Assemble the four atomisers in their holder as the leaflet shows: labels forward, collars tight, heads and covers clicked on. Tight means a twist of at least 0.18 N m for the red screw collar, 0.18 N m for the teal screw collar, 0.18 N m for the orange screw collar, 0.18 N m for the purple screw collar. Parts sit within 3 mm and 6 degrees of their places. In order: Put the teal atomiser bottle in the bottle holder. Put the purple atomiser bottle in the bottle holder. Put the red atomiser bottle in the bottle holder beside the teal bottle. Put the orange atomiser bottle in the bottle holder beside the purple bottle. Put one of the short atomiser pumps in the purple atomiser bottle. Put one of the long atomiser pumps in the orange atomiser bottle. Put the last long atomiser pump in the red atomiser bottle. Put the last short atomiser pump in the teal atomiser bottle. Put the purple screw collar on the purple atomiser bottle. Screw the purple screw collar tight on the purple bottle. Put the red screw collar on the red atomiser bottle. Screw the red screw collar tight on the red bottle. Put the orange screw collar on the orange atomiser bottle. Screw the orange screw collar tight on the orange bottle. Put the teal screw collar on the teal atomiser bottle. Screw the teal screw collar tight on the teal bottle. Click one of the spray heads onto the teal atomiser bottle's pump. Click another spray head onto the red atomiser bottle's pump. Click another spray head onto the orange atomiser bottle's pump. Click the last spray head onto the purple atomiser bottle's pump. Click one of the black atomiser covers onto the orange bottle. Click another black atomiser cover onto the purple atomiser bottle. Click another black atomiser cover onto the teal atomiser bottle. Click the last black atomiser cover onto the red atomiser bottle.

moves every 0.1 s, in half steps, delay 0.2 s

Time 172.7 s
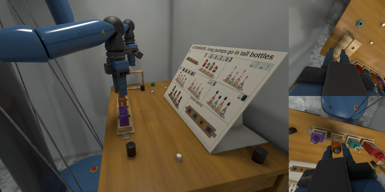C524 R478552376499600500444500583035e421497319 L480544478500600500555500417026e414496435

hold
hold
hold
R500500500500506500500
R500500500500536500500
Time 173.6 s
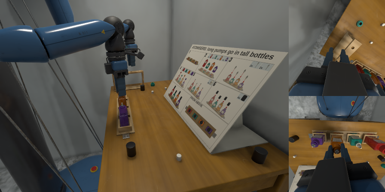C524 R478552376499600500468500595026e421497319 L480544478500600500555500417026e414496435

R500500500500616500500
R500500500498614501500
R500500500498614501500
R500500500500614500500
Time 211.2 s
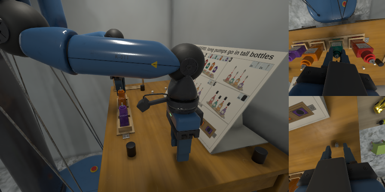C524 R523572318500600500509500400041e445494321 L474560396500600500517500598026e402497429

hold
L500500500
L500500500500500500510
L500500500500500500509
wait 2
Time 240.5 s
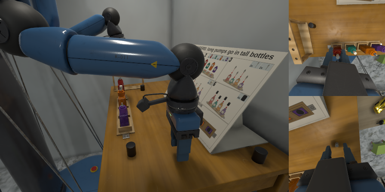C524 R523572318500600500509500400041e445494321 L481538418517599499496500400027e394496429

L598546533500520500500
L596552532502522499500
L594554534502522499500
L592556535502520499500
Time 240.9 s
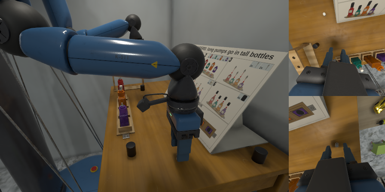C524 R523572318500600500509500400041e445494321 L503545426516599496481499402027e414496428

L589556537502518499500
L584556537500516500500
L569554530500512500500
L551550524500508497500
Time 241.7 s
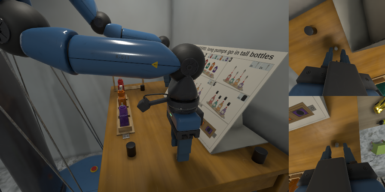C524 R523572318500600500509500400041e445494321 L536569439514599493460499408027e453482434

hold
hold
hold
L500514500
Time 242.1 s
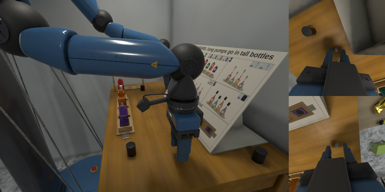C524 R523572318500600500509500400041e445494321 L536571439514599494459500409027e455481434

L502528499
L502528499
L500520500
L500510500
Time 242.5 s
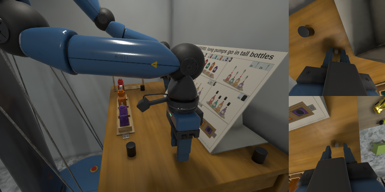C524 R523572318500600500509500400041e445494321 L536576439514599494459500409027e457479434

L500502500
hold
hold
L499500498500500500473
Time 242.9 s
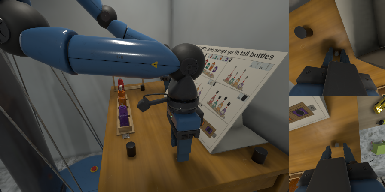C524 R523572318500600500509500400041e445494321 L536578439515599494459500409027e460477435

L500500500
hold
hold
hold
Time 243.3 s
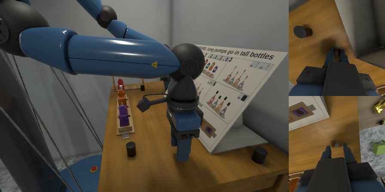C524 R523572318500600500509500400041e445494321 L536578439515599494459500409014e460477435

hold
L499496498
L496478498
L491460495
L477450483
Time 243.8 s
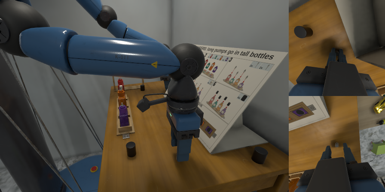C524 R523572318500600500509500400041e445494321 L536577439514599494459500409012e460477435

L460446471
L443444458500498500500
L429440446500496500500
L421438437
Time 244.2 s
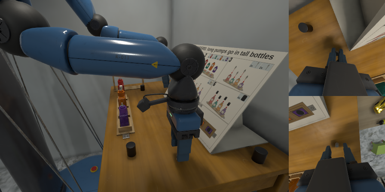C524 R523572318500600500509500400041e446494321 L531567436515599494459500409012e446486432

L422440431498496501500
L425442426498496501500
L429442421498496501500
L433446416498496501500
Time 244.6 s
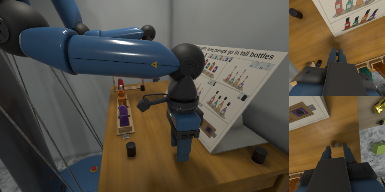C524 R523572318500600500509500400041e446494321 L515553422515599494462501407012e426494428

L434450412498496501500
L435454409498496501500
L435460406500496503500
L436468408498496501500
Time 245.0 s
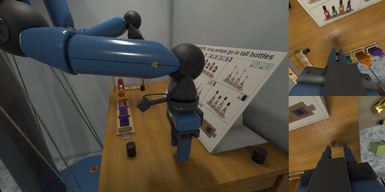C524 R523572318500600500509500400041e446494321 L499541404516599494465500406012e413496426

L439478414
L447490425498498501500
L458502439
L472518461
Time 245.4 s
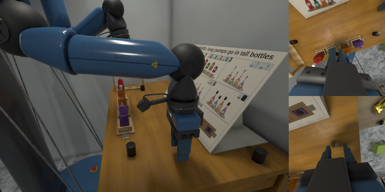C524 R523572318500600500509500400041e446494321 L485534385516599495468500405012e409496426

L485530481
L494524492
L499510498500498500500
hold
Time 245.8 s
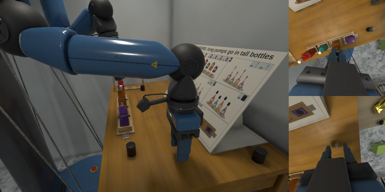C524 R523572318500600500509500400041e445494321 L479537376515599495468500405012e407497426

hold
hold
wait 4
L500512500
L500526500
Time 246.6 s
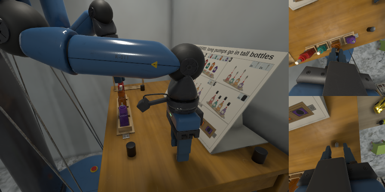C524 R523572318500600500509500400041e445494321 L479539375515599495469500405012e407497426

L498526501
L498518501
L500510500
hold
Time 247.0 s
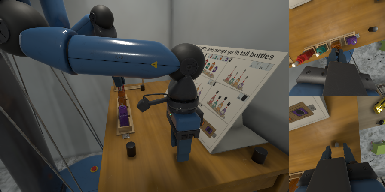C524 R523572318500600500509500400041e445494321 L479543375515599495469500405012e407497426

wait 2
L500504500
L500510500
L500512500
L498516501
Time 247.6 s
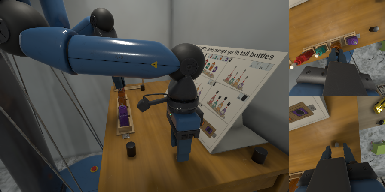C524 R523572318500600500509500400041e445494321 L479544375515599495469500405012e406497426

hold
L500516500
hold
hold
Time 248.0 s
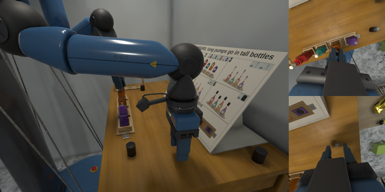C524 R523572318500600500509500400041e445494321 L479545375516599495469500405012e406497426

L500508500500500500515
L500502500
L500500500
hold
hold
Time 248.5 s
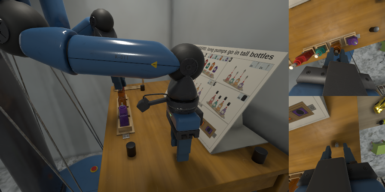C524 R523572318500600500509500400041e445494321 L479545375516599495469500405027e406497426

L497494500
L498478501
L500462507
L498458527500496500500
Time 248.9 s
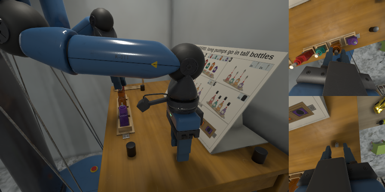C524 R523572318500600500509500400041e445494321 L478544375516599495469500405027e406497426

L495462552500492503500
L489468581501484504500
L485474602502478506500
L485484612503472508500
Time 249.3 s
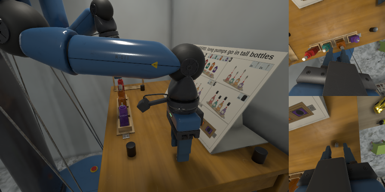C524 R523572318500600500509500400041e445494321 L478535384515599495474499404027e404497428

L485494618503468510500
L485500618503468510500
L485506618502468509500
L486506617502468509500
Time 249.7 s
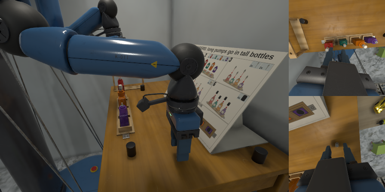C524 R523572318500600500509500400041e445494321 L474532409509600499495499400027e396496431

L488506613502470509500
L491506600500476507500
L492504582502482506500
L496504561502488503500
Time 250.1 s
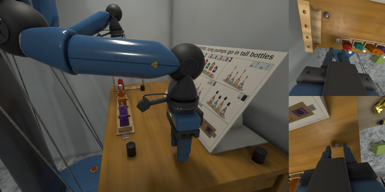C524 R523572318500600500509500400041e445494321 L472533434503600499518499402027e393496427

L497502542501494502500
L499500521501496502500
L499500506
hold
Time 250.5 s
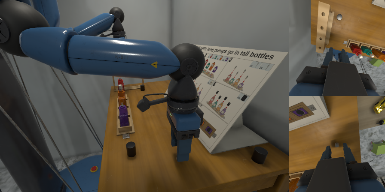C524 R523572318500600500509500400041e445494321 L471533446501600499525499403027e396496426

hold
R500514500500500500486
R498528501
R500528500
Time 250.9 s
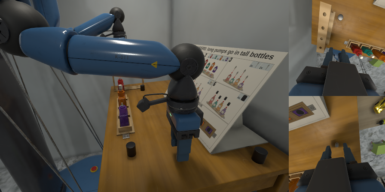C524 R523572318500600500509500400041e445494321 L471534446500600500526500403027e396496426

R500520500
hold
R497502500
hold
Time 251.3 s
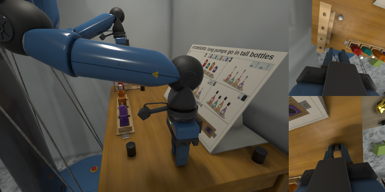C524 R523578318500600500509500400027e447494321 L471534446500600500526500403027e396496426

R500500500
hold
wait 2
R500500500500500500473
hold
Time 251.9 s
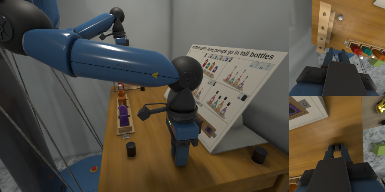C524 R523578318500600500509500400027e447494321 L471534446500600500526500403027e396496426

hold
hold
hold
hold
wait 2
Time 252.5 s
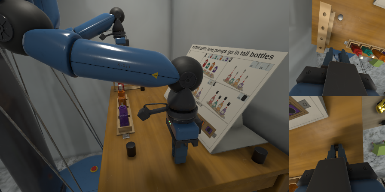C524 R523578318500600500509500400012e447494321 L471534446500600500526500403027e396496426

R498488501
R495468504
R481452512
R465442527
R448436540500498500500
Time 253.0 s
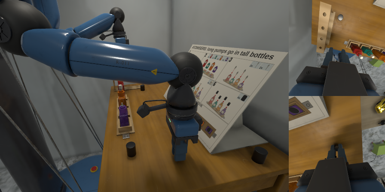C524 R523575319500600500509500400012e446494321 L471534446500600500526500403027e396496426

R436432552
R431430561501498502500
R430430564
R432434565500498503500
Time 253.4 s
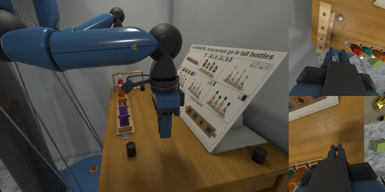C524 R514563325501600500510500400012e432496323 L471534446500600500526500403027e396496426

R431438568500496503500
R428450568
R429466565501498502500
R436486557
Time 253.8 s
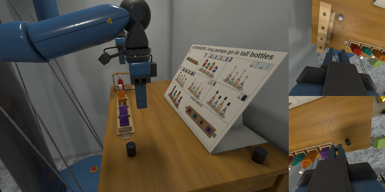C524 R497546342501600499512499401012e420497321 L471534446500600500526500403027e396496426

R447506546
R463520531
R481528515
R495524506
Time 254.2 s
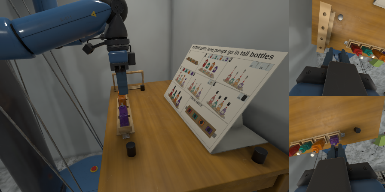C524 R483542354500600499513499401012e414496317 L471534446500600500526500403027e396496426

R498512501
hold
R500500500
R500500500500498500500
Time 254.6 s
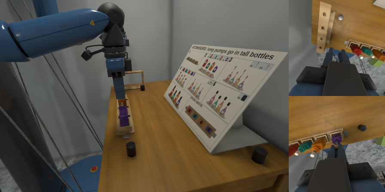C524 R481547356500600500513500401012e413496315 L471534446500600500526500403027e396496426

hold
hold
hold
hold
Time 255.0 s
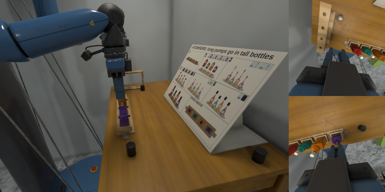C524 R481547356500600500514500401012e413496315 L471534446500600500526500403027e396496426

hold
R500512500
R501524502
R500524500502500499500
R500518500
R500510500
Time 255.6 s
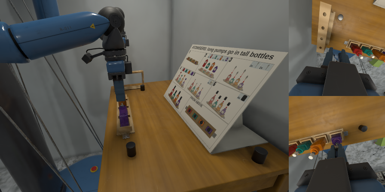C524 R481549356500600500514500401012e413496315 L471534446500600500526500403027e396496426

hold
hold
R500504500
R500510500
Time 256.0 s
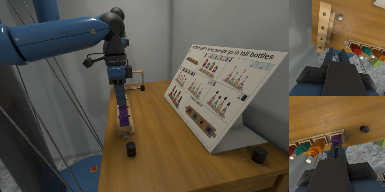C524 R481552356500600500514500401012e412496315 L471534446500600500526500403027e396496426

R500512500
R500516500
hold
hold
